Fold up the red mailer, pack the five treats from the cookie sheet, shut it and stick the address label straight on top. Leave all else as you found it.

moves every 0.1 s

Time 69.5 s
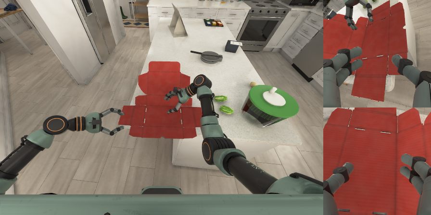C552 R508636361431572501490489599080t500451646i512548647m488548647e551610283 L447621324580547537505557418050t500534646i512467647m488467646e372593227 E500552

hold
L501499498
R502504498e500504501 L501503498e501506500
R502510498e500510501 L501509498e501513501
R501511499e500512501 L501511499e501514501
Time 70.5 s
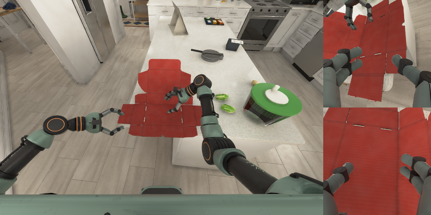C552 R508636361431572501490489599080t500451646i512548647m488548647e551609283 L448621323580547537505557418050t500534646i512467647m488467646e372593227 E500552

R496509500500501500500t500501500i500499500m500499500 L521504491504502501500t500502500i500498500m500498500
R492518501t500510500i500490500m500491500 L540508483509503502500t500510500i500490500m500490500
R491521500500501500500t500512500i500488500m500489500 L547511482510503503500t500515500i500485500m500485500
R492518500500502500500i500488500m500489500 L544512485509503503500
R494516500t500504500i500495500m500495500 L542516488509503503500m500492500
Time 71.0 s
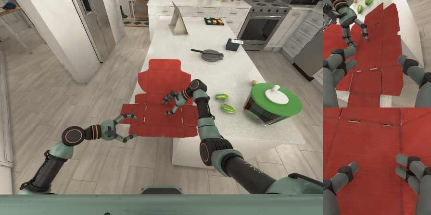C552 R504644362431572502492490599060t500461646i512537647m488538647e549610282 L466626317580544540500568426074t500546646i512455647m488455646e396614219 E500552

R498512500t500504500i500496500m500495500 L539519492509503503500
R500510499t500503499m500497499 L538524496509503502500
R501510499t500512497i500491498m500491498 L536530501509503502500
R501510498t500502500i500498500m500498500 L529533505508503503500
Rt500508499i500495499m500494499 L515529511
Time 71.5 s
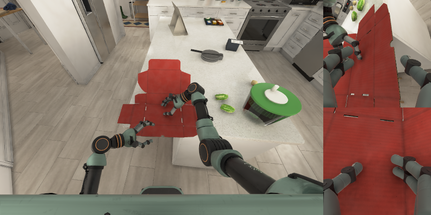C552 R503648363430572503492488599047t500468644i512530646m488535646e548610282 L484641317581541543493579439080t500549646i512452647m488452646e436625213 E500552

Rt500511499i500493499m500488499 L503521518
R501509499t500507499i500495499m500490499 L500509527
Rt500504500i500499500m500493500 L500501526
Rt500492501i500506501m500499501 L501498514
Rt500490502i500507501m500502502
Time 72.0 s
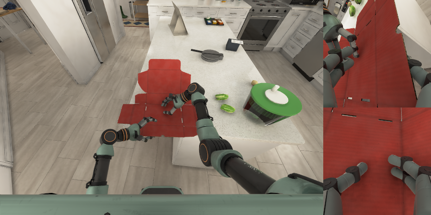C552 R503648363430572504492487599038t500475644i512527646m488531645e548610282 L486646327581541543492579439081t500550646i512452647m488452646e439627222 E500552

Rt500489502i500506501
Rt500489502
Rt500488502 Lt500498500
R500500500500500500500t500488502m500501502
Rt500488502m500502502
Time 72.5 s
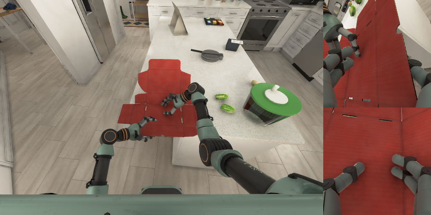C552 R503648363430572504492487599048t500468645i512533647m488533647e548610282 L486646327580541543492579439080t500550645i512452647m488452646e439627223 E500552

Rt500489502m500501501
Rt500492501m500499499 L500499499
hold
R500503496
R501508495499500499500t500495501 L500499499
